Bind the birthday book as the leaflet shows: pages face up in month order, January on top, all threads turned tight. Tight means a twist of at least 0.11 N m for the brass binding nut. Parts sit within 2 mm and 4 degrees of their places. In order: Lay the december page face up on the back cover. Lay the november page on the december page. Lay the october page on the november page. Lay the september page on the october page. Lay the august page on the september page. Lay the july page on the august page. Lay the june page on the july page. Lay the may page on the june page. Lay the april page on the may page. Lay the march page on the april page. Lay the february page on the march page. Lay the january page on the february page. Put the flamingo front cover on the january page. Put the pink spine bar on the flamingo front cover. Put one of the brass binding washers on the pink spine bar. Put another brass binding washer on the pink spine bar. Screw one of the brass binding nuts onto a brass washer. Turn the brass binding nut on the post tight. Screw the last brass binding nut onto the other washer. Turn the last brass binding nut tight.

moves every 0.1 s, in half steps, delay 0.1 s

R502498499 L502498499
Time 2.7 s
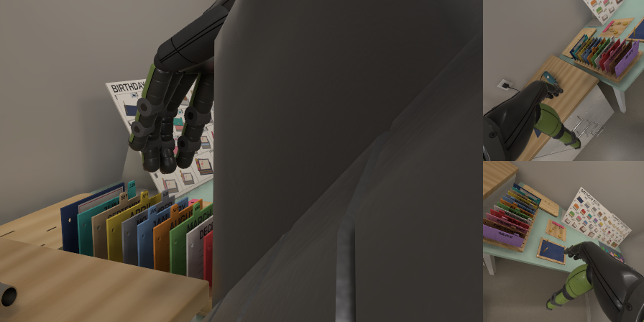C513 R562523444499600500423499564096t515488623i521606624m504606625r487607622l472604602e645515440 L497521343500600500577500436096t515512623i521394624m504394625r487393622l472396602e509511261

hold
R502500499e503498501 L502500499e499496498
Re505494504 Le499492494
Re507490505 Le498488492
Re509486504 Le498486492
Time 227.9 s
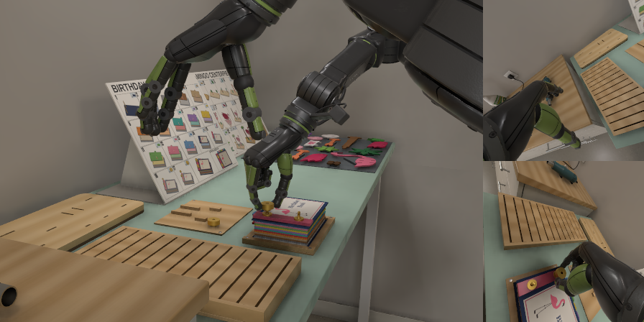C513 R512569469499600499408499461011t515528624i515564625m507544567r490542559l478541554e580495535 L489521391500600500596500471096t515512623i521394624m504394625r487393622l472396602e534498314

hold
R503498501500522500500t500505499
R502498499500548500500t500506499l500500499
R502498499500576500500i500495499m500500499e465514478
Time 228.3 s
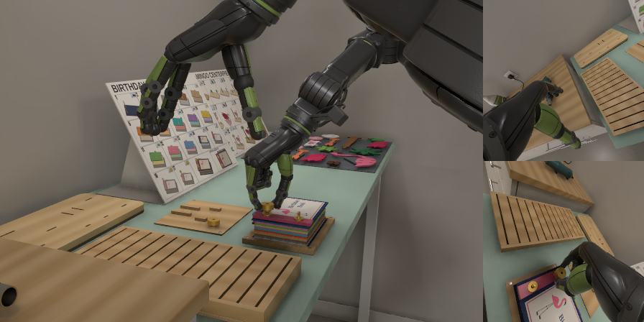C513 R512569469500600499404500472011t515528624i515565625m507544567r490542559l478541554e580496535 L489521391500600500596500471096t515512623i521394624m504394625r487393622l472396602e534498314

R502498499500596500500t501507498i501493498m500501499r500501499
R502498499500608500500t502508498i501492498m500501498r500501498l500501499
R502496499500612500500t503508498m500501498l500501498
R502496499500614500500t503510498i501491498m500500498r499501498e428496417
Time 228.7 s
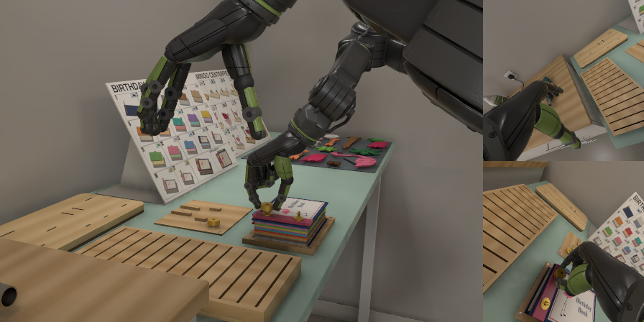C513 R512569470500600499409500542009t513529624i516564625m507545565r490542558l478541553e569498527 L489521391500600500596500471096t515512623i521394624m504394625r487393622l472396602e533498314

R503498501502614499500
R503498501502612499500t503511497i501490497m500500499e446500420
R503498501501612497500e458488421
R504498503501614497500
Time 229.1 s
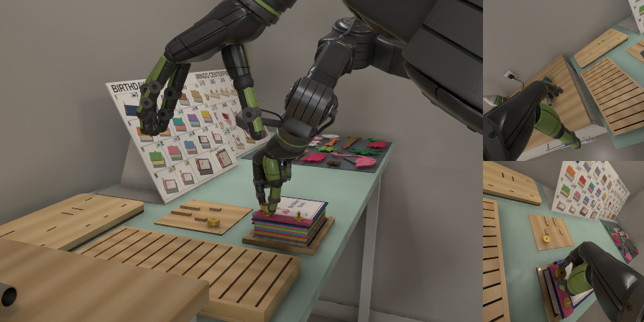C513 R512569470499600499471501596009t514530624i515563625m507545563r489543556l478542551e556498511 L489521391500600500596500471096t515512623i521394624m504394625r487393622l472396602e534498314

R504498503499614498500e474500441
R504498503499614498500
R503496501500612500500
R504498503499612498500
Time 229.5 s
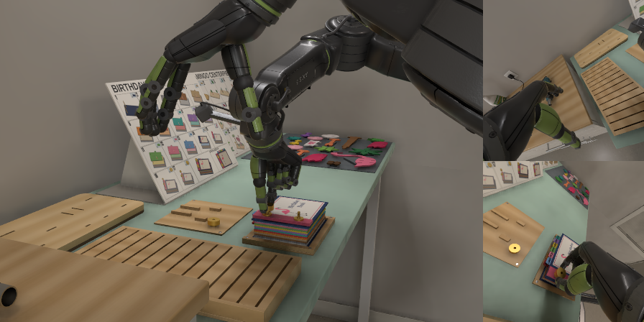C513 R512569470499600499544501590009t514530624i515563625m507545563r489543556l478542551e550498498 L489521391500600500596500471096t515512623i521394624m504394625r487393622l472396602e533498314

R504498503498612501500
R503498501500612500500e502520512
R503498501500610500500
R501498502498610501500t503511497
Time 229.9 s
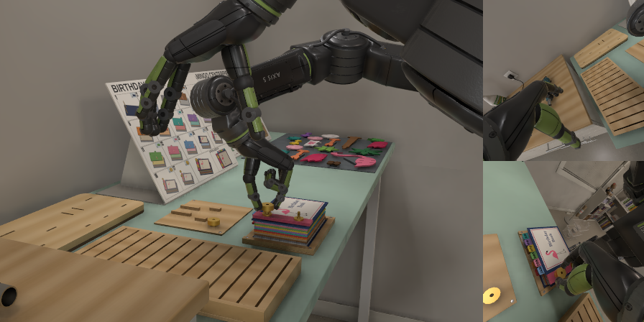C513 R512569470499600500599501516009t514530624i515563625m507545563r489543556l478542551e549504499 L489521391500600500596500471096t515512623i521394624m504394625r487393622l472396602e533498314

R502498503498612501500
R502498503498612501500
R503498501498612501500
R503498501500612500500
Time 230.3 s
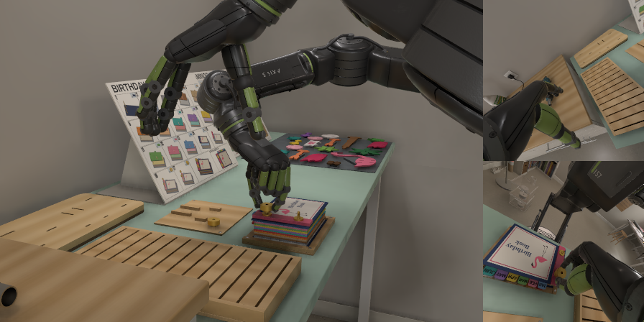C513 R512569470499600500578501437009t514530624i515563625m507545563r489543556l478542551e554507511 L489521391500600500596500471096t515512623i521394624m504394625r487393622l472396602e534498314

R501498502498610501500
R504498503498590501500
R504496503498566501500t502509498i501492498
Rt501503499i500497499
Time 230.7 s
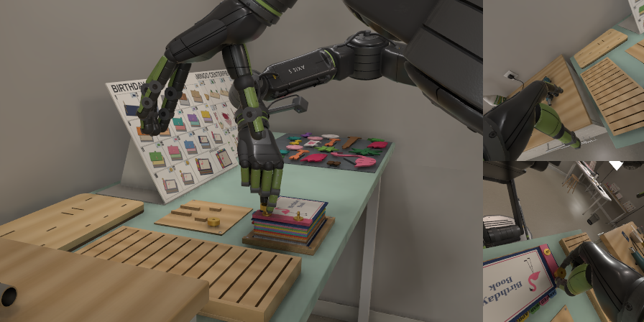C513 R512569470500600499516499401009t514530624i515563625m507545563r489543556l478542551e567504527 L489521391500600500596500471096t515512623i521394624m504394625r487393622l472396602e534498314

R503498501499498503500t500499500i500501500
R502498499501482502500t500497500i500502500
R502498499501480502500
R503498498500480500500t500499500
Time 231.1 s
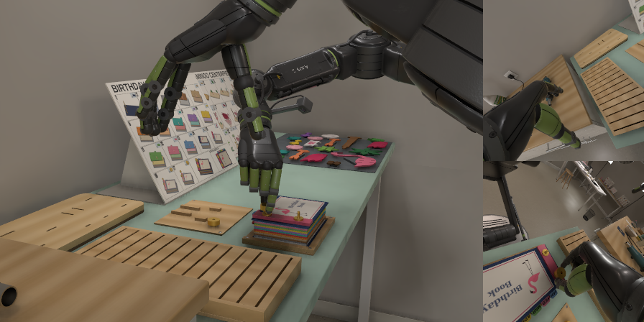C513 R512569470499600499516499401012t515528624i515566625m507545563r489543556l478542551e568504528 L489521391500600500596500471096t515512623i521394624m504394625r487393622l472396602e534498314

R504498500500476500500
R503498501501444502500
R503500501501408502500
R502500499502388499500
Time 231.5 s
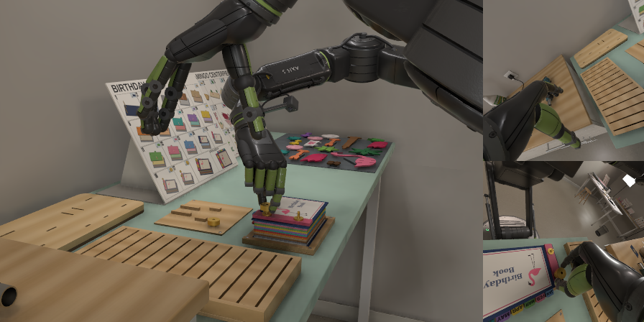C513 R512569470498600499547500412013t514527624i515566625m507545563r489543556l478542551e564506524 L489521391500600500596500471096t515512623i521394624m504394625r487393622l472396602e534498314

R503498501502382499500m500500501
R503498501501382502500i500501500m500499504r500500503l500500502
R503498501501384502500t500499500m500500506r500498506l500500503e464492428
R504498503503384501500m500499505
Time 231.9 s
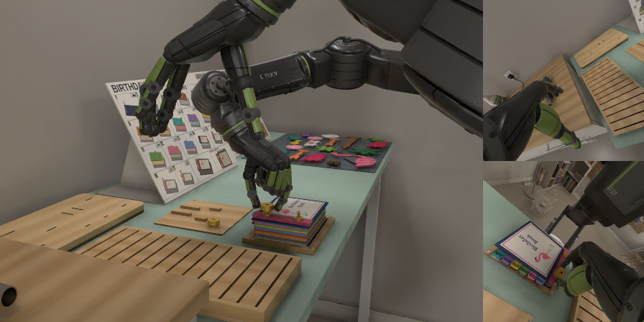C513 R512570470498600498598501479013t515527624i515567625m507544566r489543558l478542552e552508507 L489521391500600500596500471096t515512623i521394624m504394625r487393622l472396602e534498314

R502496503503382501500m500500504r500498503l501498503e483468450
R501498502503382501500m500499504r500499503l501499502e492456461
R501498502503384501500m500500502
R501498502503384501500m499500502l500500502
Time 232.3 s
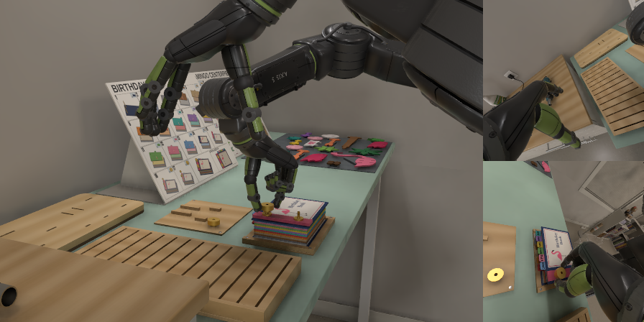C513 R512569470499600498578502562014t514526624i515567625m507543571r490540563l478540556e549501497 L489521391500600500596500471096t515512623i521394624m504394625r487393622l472396602e534498314

R501498502500384500500m499500502r500500502
R501496502500384500500e520460523
R503498501501384502500m500500502l501500501e526470538
R502498499501384502500l501500501
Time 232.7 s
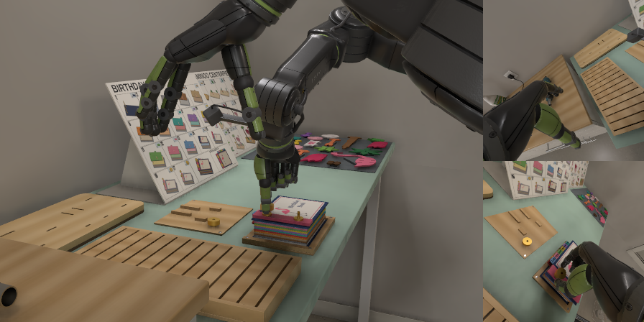C513 R512569470499600499502501600014t514526624i515567625m506543573r490540565l478540557e552494500 L489521391500600500596500471096t515512623i521394624m504394625r487393622l472396602e533498314

R501498497500386500500
R502496499500384500500l500499501
R503498501501384502500
R503498501499386503500
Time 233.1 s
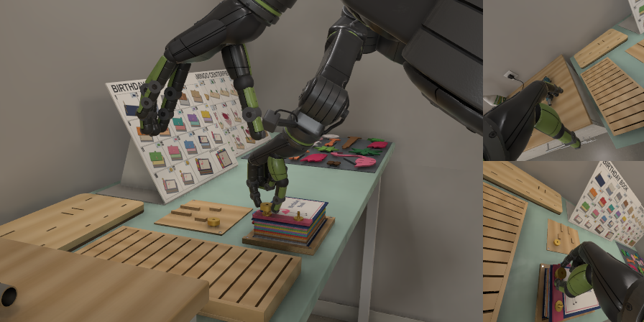C513 R512569469500600499432501574014t514526624i515568625m506543574r490540566l479540558e560490513 L489521391500600500596500471096t515512623i521394624m504394625r487393622l472396602e533498314

R501498502498390501500t501503500i500496500l501500501
R501498502500406500500e557504557
R501498502498434501500t500503500i500496500
R498498501498486501500t500503500
